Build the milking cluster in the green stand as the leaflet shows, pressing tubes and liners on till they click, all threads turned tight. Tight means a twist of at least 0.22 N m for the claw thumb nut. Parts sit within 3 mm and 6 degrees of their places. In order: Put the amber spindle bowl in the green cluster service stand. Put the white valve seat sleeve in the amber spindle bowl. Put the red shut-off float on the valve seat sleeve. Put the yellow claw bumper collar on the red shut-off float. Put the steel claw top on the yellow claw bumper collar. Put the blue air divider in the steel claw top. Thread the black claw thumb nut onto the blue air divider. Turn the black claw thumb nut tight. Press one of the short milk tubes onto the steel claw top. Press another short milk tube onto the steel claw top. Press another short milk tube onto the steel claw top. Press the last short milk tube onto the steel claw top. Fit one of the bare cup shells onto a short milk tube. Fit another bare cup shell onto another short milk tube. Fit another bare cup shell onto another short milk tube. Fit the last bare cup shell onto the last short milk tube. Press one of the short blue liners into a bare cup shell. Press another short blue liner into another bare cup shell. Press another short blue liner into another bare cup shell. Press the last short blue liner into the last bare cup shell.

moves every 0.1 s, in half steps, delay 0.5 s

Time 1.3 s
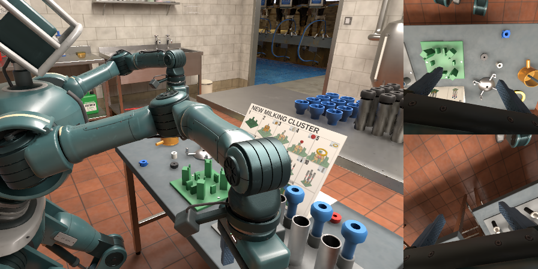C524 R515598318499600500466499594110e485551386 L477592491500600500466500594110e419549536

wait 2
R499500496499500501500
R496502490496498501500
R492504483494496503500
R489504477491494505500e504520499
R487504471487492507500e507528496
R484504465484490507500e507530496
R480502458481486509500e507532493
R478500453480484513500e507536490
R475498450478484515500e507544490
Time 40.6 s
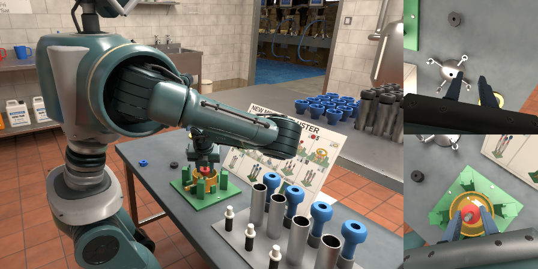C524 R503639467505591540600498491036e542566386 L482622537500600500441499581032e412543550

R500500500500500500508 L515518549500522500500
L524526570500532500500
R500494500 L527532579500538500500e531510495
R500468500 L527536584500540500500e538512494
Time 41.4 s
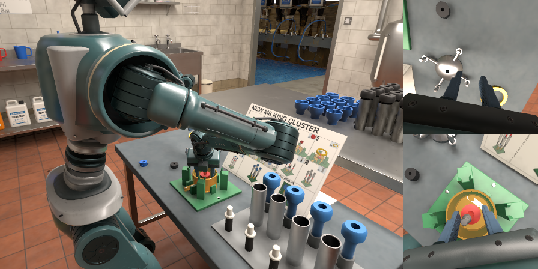C524 R503641467506591540599498490044e541567386 L485625546499600500453500588036e415545550

R523418448484524504500e514444476 L521550557501538499500
R532444420480530505500e512458448 L511546539501530501500
R540464402480532505500e508464424 L506538519501522501500
R542478392481532506500e502472405 L504522507501512499500
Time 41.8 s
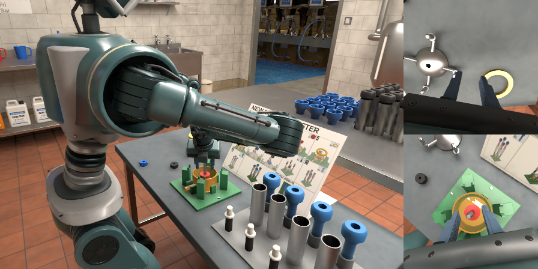C524 R503629467506591541599498490044e544562386 L490633563499600500480500598036e423549548

R542484390483530508500e492472398
R542490390484528507500
R543492391484528507500
R543496391484528509500
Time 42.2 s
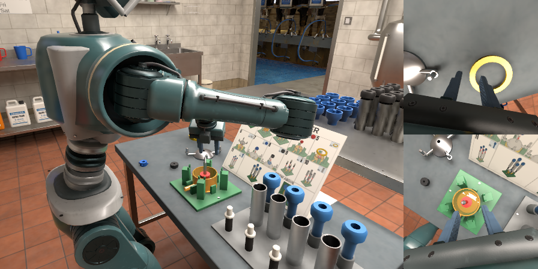C524 R508612457509594532597499476044e547550380 L494643575499600500506500600036e435557543

R543498391484528509500
R541502391484528512500
R537506399485528511500
R530514423487524509500
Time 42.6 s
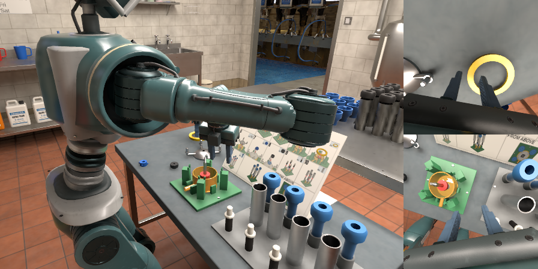C524 R517608431510598516589499454044e544543353 L494646576500600500511500599036e436559542

R517520451490518507500
R509514478496510504500
hold
R500500500
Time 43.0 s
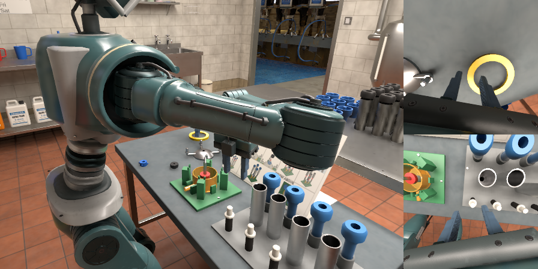C524 R525607411505600505579499439044e536541335 L494646576500600500511500599036e436559542

hold
hold
hold
L500516500500502500491
